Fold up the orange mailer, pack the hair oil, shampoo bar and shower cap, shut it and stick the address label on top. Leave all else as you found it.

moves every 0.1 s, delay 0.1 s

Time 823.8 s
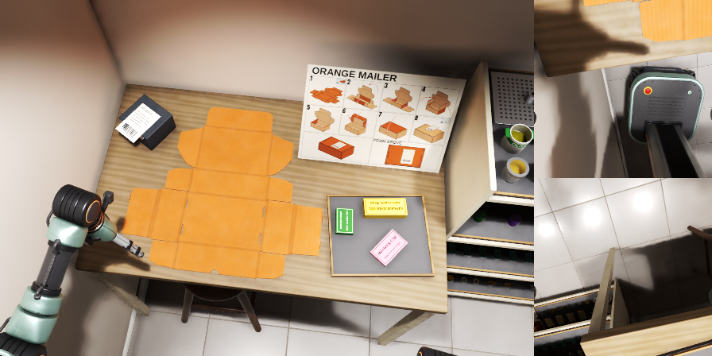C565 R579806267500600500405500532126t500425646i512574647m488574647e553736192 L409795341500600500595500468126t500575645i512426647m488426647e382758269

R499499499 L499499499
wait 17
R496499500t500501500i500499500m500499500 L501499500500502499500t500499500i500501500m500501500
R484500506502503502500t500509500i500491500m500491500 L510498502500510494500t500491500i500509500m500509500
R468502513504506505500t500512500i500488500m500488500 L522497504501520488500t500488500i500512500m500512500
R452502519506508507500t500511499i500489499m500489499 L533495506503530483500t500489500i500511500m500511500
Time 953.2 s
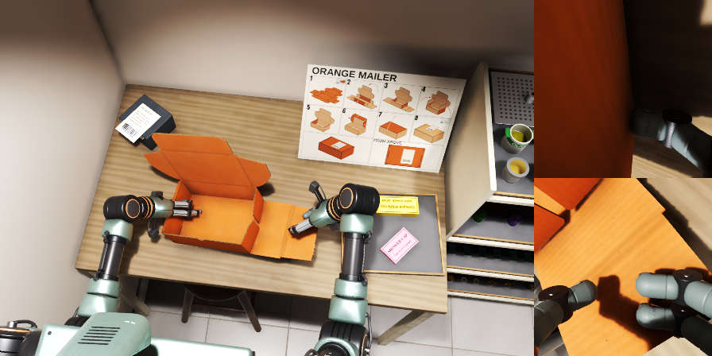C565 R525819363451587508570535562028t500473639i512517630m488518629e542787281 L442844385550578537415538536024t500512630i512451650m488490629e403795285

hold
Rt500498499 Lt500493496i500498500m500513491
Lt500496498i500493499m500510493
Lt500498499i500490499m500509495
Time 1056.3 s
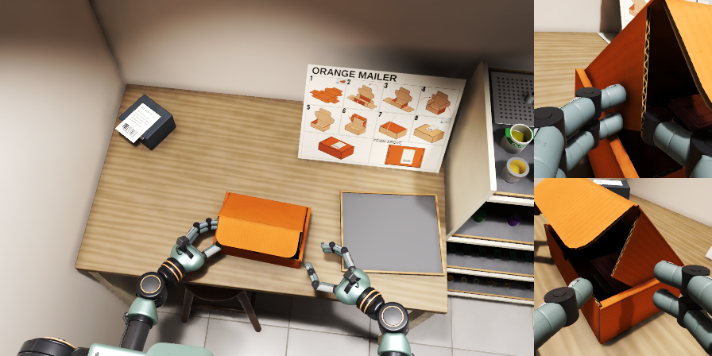C565 R534812337431530566564484575044t500469646i512530646m488530646e564780221 L469822361562521576579487440000t500511646i512494647m488493647e420785242

R496476499494474471500 Lt500486493m500508497
R489472505494481471500
R480470513495489474500
R467477524497497487500
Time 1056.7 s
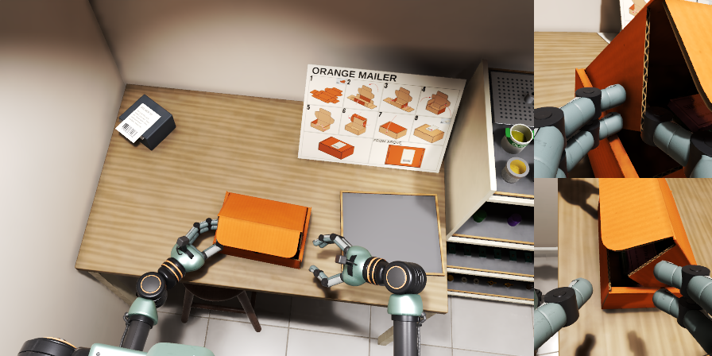C565 R532803336431564535522472593044t500469646i512530646m488530646e566781238 L469822361561521576579487440000t500511646i512494647m488493647e420785242

R457487531499501499500
R457499527500500502500
R465507520500499501500
R479512513
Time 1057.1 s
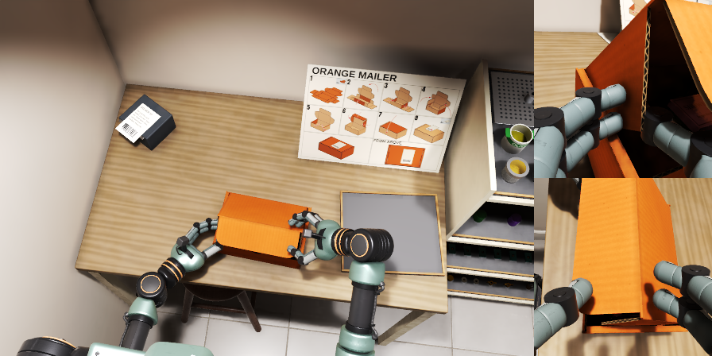C565 R517798348437571532516472595044t500469646i512530646m488530646e541785256 L469822361562521576579487440000t500511646i512494647m488493647e420785242

R489513508
R495509504
hold
hold
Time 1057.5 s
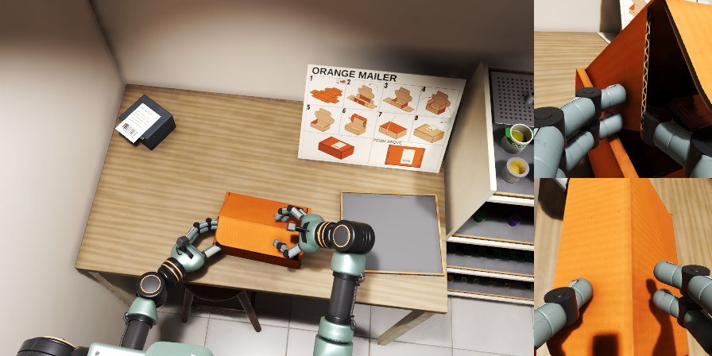C565 R510803352437571531516472595044t500469646i512530646m488530646e533785259 L469822361562521576579487440000t500511646i512494647m488493647e420785242

hold
hold
hold
R500498498
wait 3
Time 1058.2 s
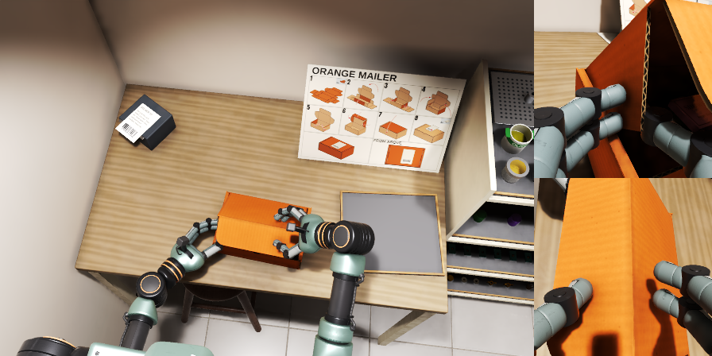C565 R510803352437571531516472595044t500469646i512530646m488530646e533785259 L469822361562521576579487440000t500511646i512494647m488493647e420785242

R500500498 Lt500493497i500503499m500504499
R501500497500501499500 Lt500501500i500501500m500501500
R501500496 Lt500501500i500498500m500498500
R500499496500502500500 Lt500502500i500497500m500497500
R500500496 Lt500503500i500496500m500496500
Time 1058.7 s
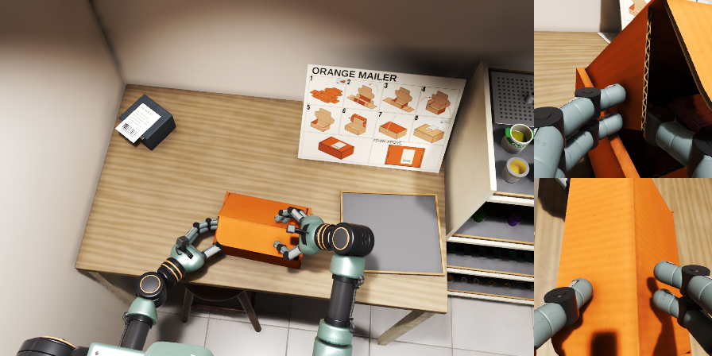C565 R511803351438571532517472595044t500469646i512530646m488530646e533785258 L469822361562521576579487440004t500514646i512493647m488492647e420785242

R501500496500501500500 L499499498t500507499i500489500m500491500
L495497493t500510500i500486500m500487500
L490495486500501500500t500507500
Rm500497500 L488494483500502500500t500503500
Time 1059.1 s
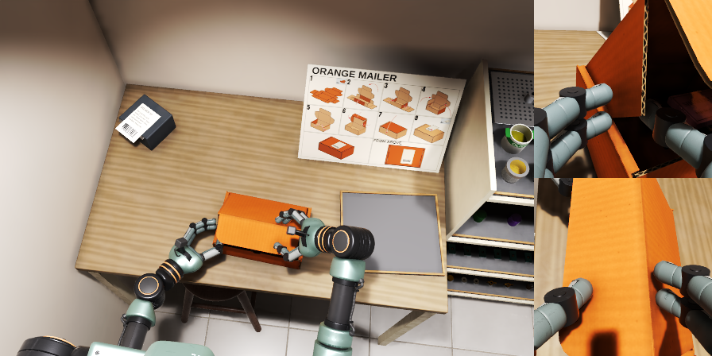C565 R511803350438571533518472594045t500469646i512530646m488532647e533785256 L468822359562522575578486439022t500522646i512482647m488482647e419785241

R500500498501500499500 L486495484
R500504498509500498500 L475495491
R499508497518500496500m500496499 L468494497501502501500
R499511496522501495500 L486491494507509510500
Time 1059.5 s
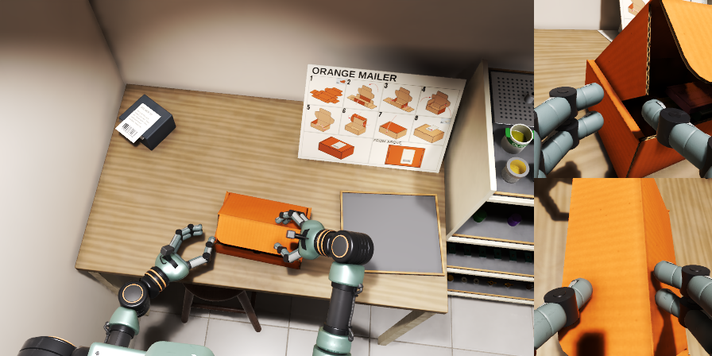C565 R511804350439569539518464592045t500468646i512530646m488531647e532786254 L459820354564522574577487438028t500523646i512478647m488478647e410783236

R499514497524501495500m500497499 L510488489513517520500
R500518499523500496500t500501500m500497500 L521491486515522527500
R501523500522500496500 L519495485515524532500
R501524498518500496500 L509500486514523536500
